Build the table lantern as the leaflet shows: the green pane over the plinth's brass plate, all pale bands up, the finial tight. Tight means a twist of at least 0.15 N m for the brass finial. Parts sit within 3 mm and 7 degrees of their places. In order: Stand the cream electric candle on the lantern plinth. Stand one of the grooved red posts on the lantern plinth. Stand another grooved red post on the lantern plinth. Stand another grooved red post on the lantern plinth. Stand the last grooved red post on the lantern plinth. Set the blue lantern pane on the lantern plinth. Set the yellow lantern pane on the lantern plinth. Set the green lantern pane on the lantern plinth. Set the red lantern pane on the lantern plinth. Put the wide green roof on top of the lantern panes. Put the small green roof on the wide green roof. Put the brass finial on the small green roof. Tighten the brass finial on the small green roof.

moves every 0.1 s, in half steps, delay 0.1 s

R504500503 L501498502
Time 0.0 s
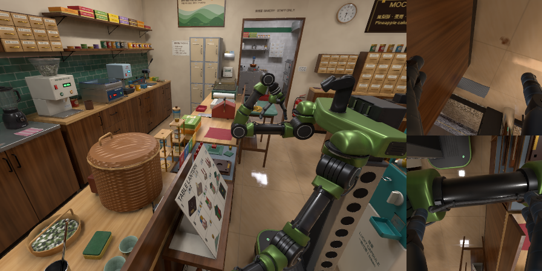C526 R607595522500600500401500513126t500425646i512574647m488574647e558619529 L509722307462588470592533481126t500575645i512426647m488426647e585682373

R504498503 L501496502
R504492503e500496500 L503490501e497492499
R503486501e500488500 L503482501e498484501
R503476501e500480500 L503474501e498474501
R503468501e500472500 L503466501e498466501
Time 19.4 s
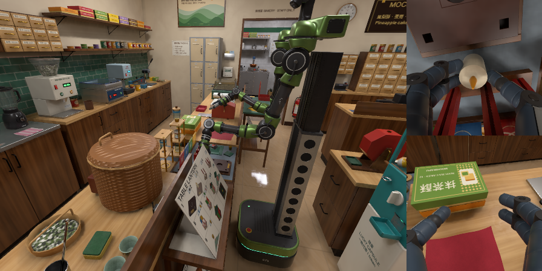C526 R520619655426553541540486590065t500458645i512541646m488541646e636608598 L503670515500600500453500412028t500523645i512477647m488478647e591606499

L502474498t500477490i500519493
L508452496500504500500t500478491i500520493m500519493
L540438491502522500500
L576438484502544498500
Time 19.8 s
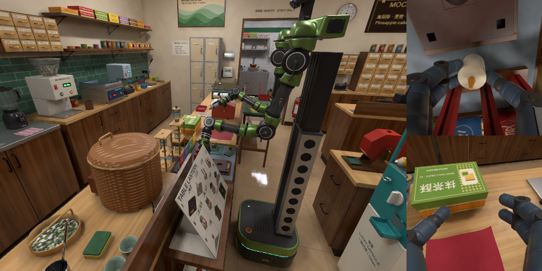C526 R520619655426553541540486590065t500458645i512541646m488541646e636608598 L503665515500600500452500412026t500521644i512477647m488478646e592606499

L611454477504564496500
L621472473504570496500
L607496476504562498500
L578510482502548498500
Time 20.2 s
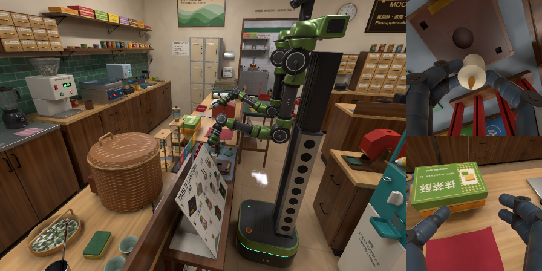C526 R521619655426553541540486590065t500458645i512541646m488541646e636608598 L520658511502600502426503433026t500521644i512477647m488478646e609608492

L544514489502528500500
L520508494500514500500
hold
hold
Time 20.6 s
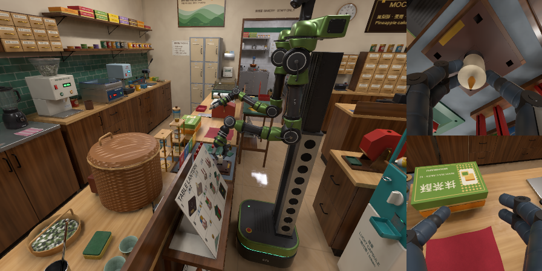C526 R520619655426553541540486590065t500458645i512541646m488541646e636608598 L527660510502600502416503446026t500521644i512477647m488478646e621607488

hold
hold
hold
L502500500
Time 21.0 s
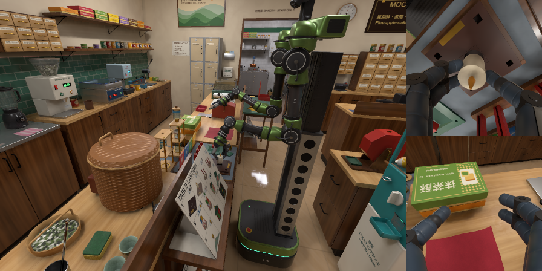C526 R520619655426553541540486590065t500458645i512541646m488541646e636608598 L527660510502600502416503447026t500521644i512477647m488478646e622607487

L502500500
L502500498
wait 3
L502506500500500496500t500479492i500521492m500520493
L500514502500500494500
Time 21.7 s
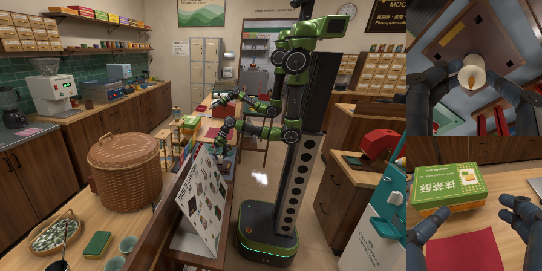C526 R520619655426553541540486590065t500458645i512541646m488541646e636608598 L527660510502600502416503447026t500521644i512477647m488478646e622607487

L500520502
L500522500
L500524498
L502524498
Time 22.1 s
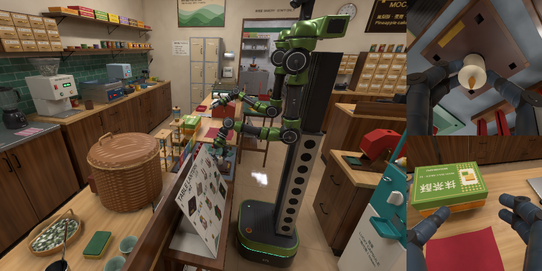C526 R520619655426553541540486590065t500458645i512541646m488541646e636608598 L527663510505600502416505447026t500521644i512478646m488478646e620607488

L502522498
L502518500
L502512500
hold
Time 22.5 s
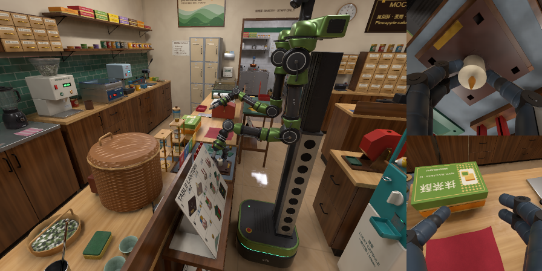C526 R520619655426553541540486590065t500458645i512541646m488541646e636608598 L527667510505600502416505446026t500521644i512478646m488478646e620607488

hold
Lt500484495i500516495m500515495
Lt500494499i500505499m500505499
Lt500501500i500499500m500499500
Lt500502500i500498500m500498500
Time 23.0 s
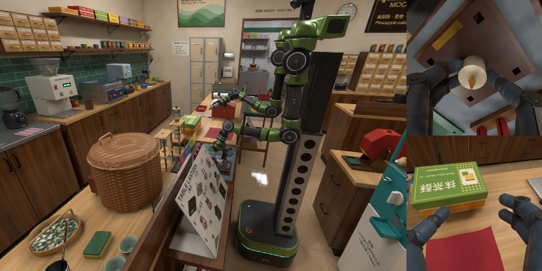C526 R520619655426553541540486590065t500458645i512541646m488541646e636608598 L527668510505600502416505447028t500522645i512477647m488478647e620607488

Lt500503500i500497500m500497500
Lt500504500i500496500m500496500
Lt500506500i500495500m500494500
hold
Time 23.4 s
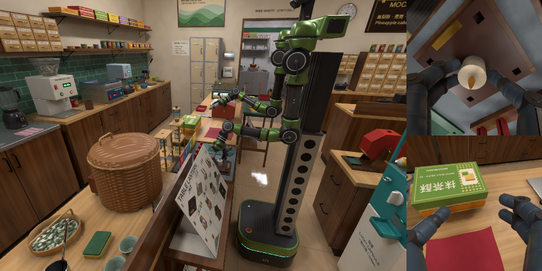C526 R520619655426553541540486590065t500458645i512541646m488541646e636608598 L527668510505600502416505447036t500526645i512473647m488474647e620607488

hold
Lm500499500
L502494498t500501501
L502474498
L500448500498502500500
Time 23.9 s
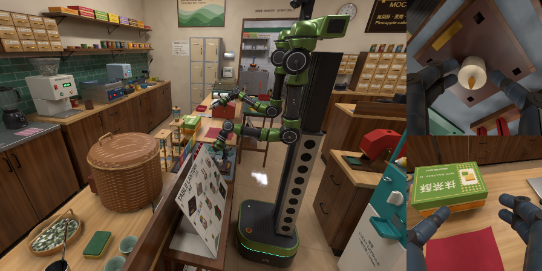C526 R520619655426553541540486590065t500458645i512541646m488541646e636608598 L527668510505600502416505447043t500530645i512470647m488470647e620607488

L492422504492506498500
L476406511482514496500
L445408525460534493500
L415418540438552489500
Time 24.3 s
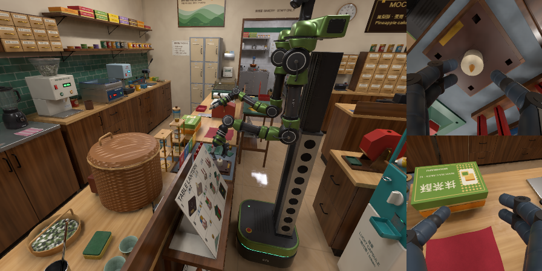C526 R520619655426553541540486590065t500458645i512541646m488541646e636608598 L526657510506600498414504449044t500531646i512470647m488470647e618608489

L395436550422564484500
L389450553416568484500
L393464552420568484500
L403476548426564486500
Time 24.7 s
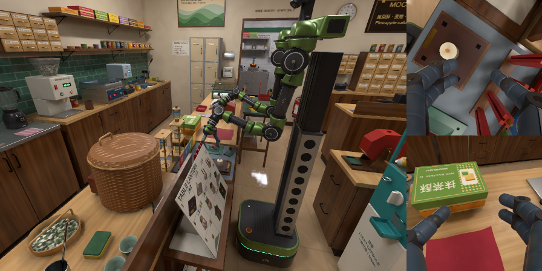C526 R520619655426553541540486590065t500458645i512541646m488541646e636608598 L510646516506591459402497479044t500531646i512470647m488470647e598607499

L421490538438554489500
L439502527452542493500
L464508515470526495500
hold
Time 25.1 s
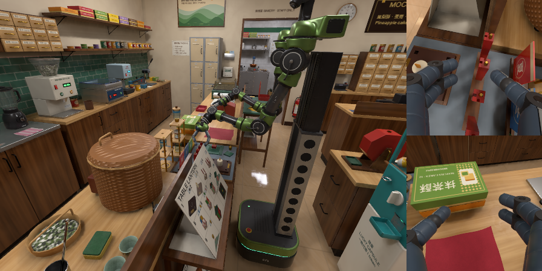C526 R520619655426553541540486590065t500458645i512541646m488541646e636608598 L495643522494568427401503512044t500531646i512470647m488470647e586603509

L496502500496506500500
L500500498
hold
hold
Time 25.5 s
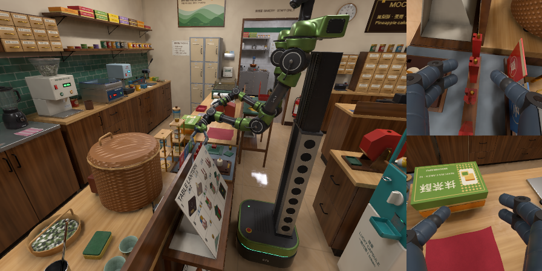C526 R520619655426553541540486590065t500458645i512541646m488541646e636608598 L493643523489564423402505517044t500531646i512470647m488470647e585603511

L500514486t500494500i500505500m500505500
L499528474502498500500
L499538464t500494500i500505500m500505500
L499538464t500494500i500505500m500505500
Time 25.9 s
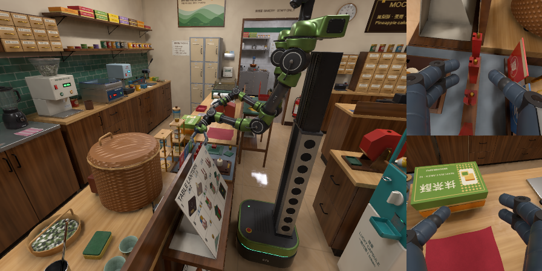C526 R520619655426553541540486590065t500458645i512541646m488541646e636608598 L493645522489564424402505517036t500527646i512473647m488473647e585603510

L499534468t500494500i500505500m500505500
L499528474t500494500i500505500m500505500
Lt500494500i500505500m500505500
L500508492t500494500i500505500m500505500
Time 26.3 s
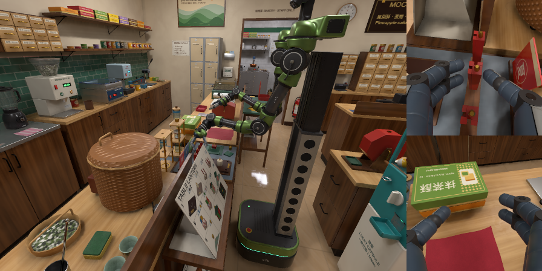C526 R520619655426553541540486590065t500458645i512541646m488541646e636608598 L492651517490564424402505517024t500520646i512479647m488479647e586604508

Lt500494500i500505500m500505500
Lt500494500i500506500m500505500
Lt500495498i500504499m500503499
Lt500486493i500510496m500510496
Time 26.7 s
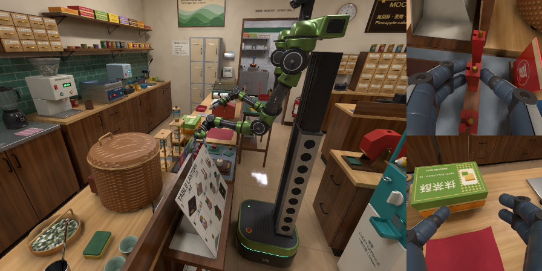C526 R520619655426553541540486590065t500458645i512541646m488541646e636608598 L492652516490564424402504517015t500515647i512483648m488483647e586604508

Lt500478488i500517492m500517493
L502494498t500476487i500520491m500519492
L502472498m500520491
L510448500
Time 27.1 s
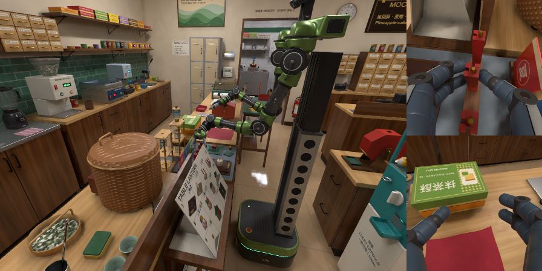C526 R520619655426553541540486590065t500458645i512541646m488541646e636608598 L492652516490564424402505517012t500512645i512483647m488483647e586604508

L544436513
L583440528500498500500
L617460543500498498500
L631480545500496498500
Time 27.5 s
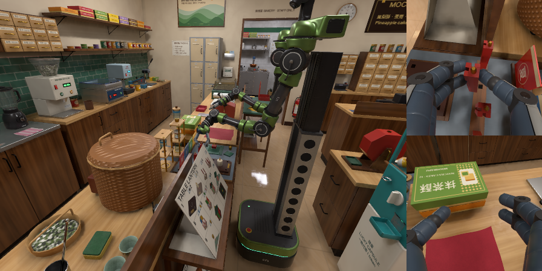C526 R520619655426553541540486590065t500458645i512541646m488541646e636608598 L499643518490565424401504517012t500512645i512483647m488484647e590605506

L615502541
L587516528
L552516517498498498500
hold
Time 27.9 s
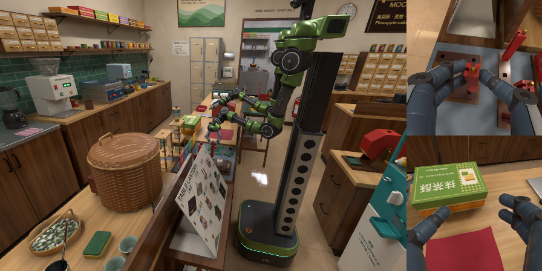C526 R521619655426553541540486590065t500458645i512541646m488541646e636608598 L517643525491565424401505516012t500512645i512483647m488484647e599607502

hold
hold
hold
hold
L500506498500498496500t500478489i500520491
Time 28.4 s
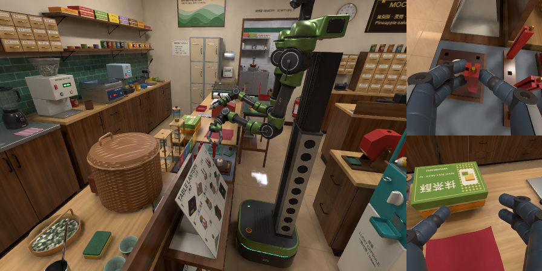C526 R520619655426553541540486590065t500458645i512541646m488541646e636608598 L519644526492564424401506515012t500512645i512483647m488484647e600607502

L496512498
L496518498500498496500
L498520500
L502522500
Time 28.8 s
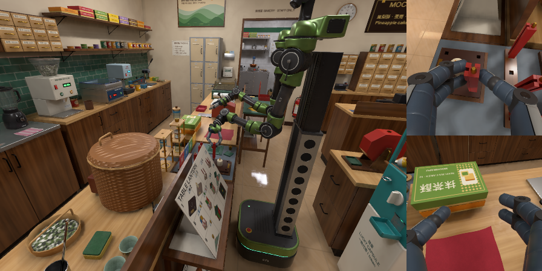C526 R520619655426553541540486590065t500458645i512541646m488541646e636608598 L518646526494564424401508514012t500512645i512484647m488484646e599607503

L502524498
L502522498
L502518498
hold
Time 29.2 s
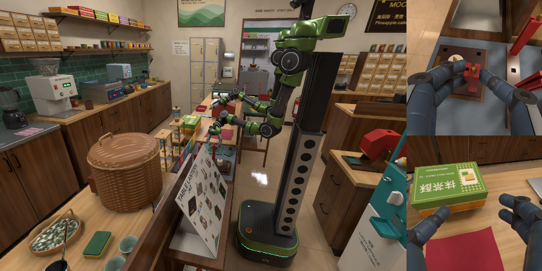C526 R520619655426553541540486590065t500458645i512541646m488541646e636608598 L518650526494564424401508514012t500512645i512483647m488484646e599607503

hold
L502502498
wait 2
Lt500489495i500511496m500510496
Lt500501500i500501500m500501500
Lt500501500i500499500m500499500
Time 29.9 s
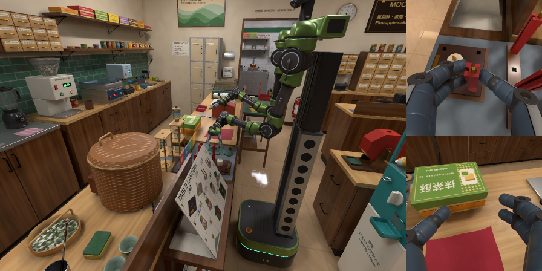C526 R520619655426553541540486590065t500458645i512541646m488541646e636608598 L518650526494564424401508514013t500513645i512483647m488483646e599607504

Lt500502500i500497500m500497500
Lt500503500i500496500m500496500
Lt500509500i500492500m500492500
Lt500515500i500488500m500488500
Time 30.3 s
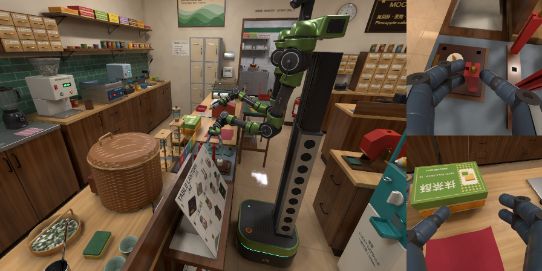C526 R520619655426553541540486590065t500458645i512541646m488541646e636608598 L518651526494564424401508514020t500517645i512479647m488480647e599607503

Li500492500m500492500
hold
hold
L502484498
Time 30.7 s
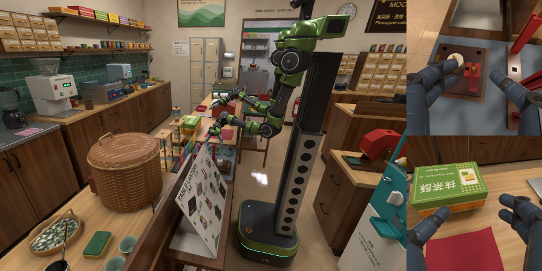C526 R520619655426553541540486590065t500458645i512541646m488541646e636608598 L518651526494564424401508514043t500530645i512470647m488471647e599607503

L502458498
L488436506
L464428517
L431444532500502502500
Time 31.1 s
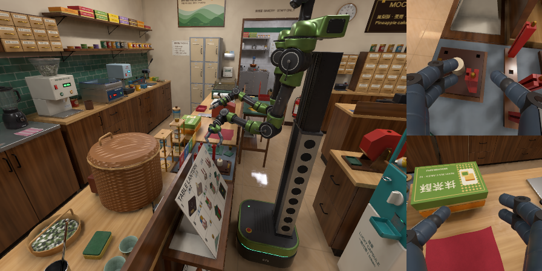C526 R520619655426553541540486590065t500458645i512541646m488541646e636608598 L517644526494564424401508514043t500531645i512470647m488471647e599607503

L397472550500504504500
L391504554500504506500
L407524546500504504500
L439530529
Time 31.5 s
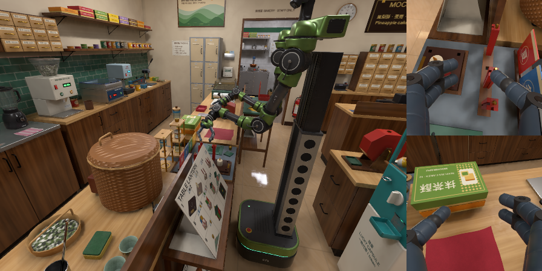C526 R520619655426553541540486590065t500458645i512541646m488541646e636608598 L502640534492564424401506516043t500531645i512470647m488470647e588603513

hold
L492510502502502502500
hold
L502500498
